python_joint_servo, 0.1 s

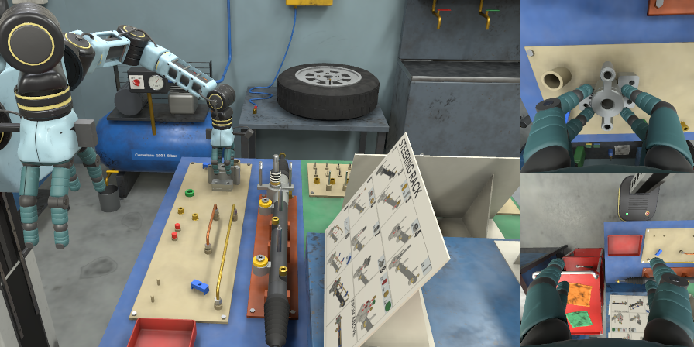R joints 29 121 -4 123 -52 97 116, 308 -361 411, 0 0 -100, 0 100 0, 112, tips 19 -66 131, 19 66 131, -19 66 131, -19 -66 131. L joints 57 81 -83 99 -99 65 -73, 400 440 59, 0 0 -100, -3 -100 0, 38, tips 19 26 131, 19 -28 131, -19 -27 131, -19 27 131. Torso joints 864. Base. Camera 594 -893 757, -5 88 -47, 100 6 0
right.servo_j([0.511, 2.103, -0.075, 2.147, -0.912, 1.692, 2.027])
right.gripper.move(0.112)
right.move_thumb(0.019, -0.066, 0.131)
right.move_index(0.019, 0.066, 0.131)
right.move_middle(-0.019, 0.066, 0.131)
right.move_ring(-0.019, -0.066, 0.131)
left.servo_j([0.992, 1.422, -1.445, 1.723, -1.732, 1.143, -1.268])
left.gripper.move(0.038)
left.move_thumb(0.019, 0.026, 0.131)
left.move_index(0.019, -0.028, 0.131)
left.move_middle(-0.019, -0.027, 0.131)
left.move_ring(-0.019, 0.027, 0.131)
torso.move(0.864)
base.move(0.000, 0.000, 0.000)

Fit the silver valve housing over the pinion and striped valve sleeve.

left.servo_j([0.992, 1.421, -1.446, 1.723, -1.733, 1.142, -1.268])
left.gripper.move(0.018)
left.move_thumb(0.019, 0.018, 0.130)
left.move_index(0.019, -0.016, 0.130)
left.move_middle(-0.019, -0.016, 0.129)
left.move_ring(-0.019, 0.016, 0.130)
